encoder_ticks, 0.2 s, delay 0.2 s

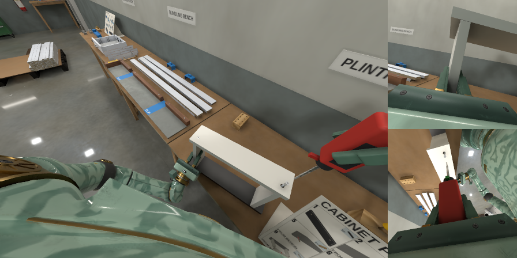R joints 67 56 -26 136 152 -120 46, 303 -175 483, 13 52 -85, -97 26 1, 42. L joints 23 29 -91 81 -70 -99 -16, 387 112 145, 90 -22 38, -24 -97 0, 18. Torso joints 463. Base. Head 21 51. Camera 101 26 675, 59 22 -78, 35 -94 0
2815,2680,1752,3598,3773,685,2568,42,2307,2379,1015,2970,1256,923,1866,18,463,0,0,2048,2283,2628

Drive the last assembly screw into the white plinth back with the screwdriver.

2807,2699,1758,3601,3782,685,2555,32,2306,2377,1017,2973,1261,923,1858,0,463,0,0,2048,2283,2628
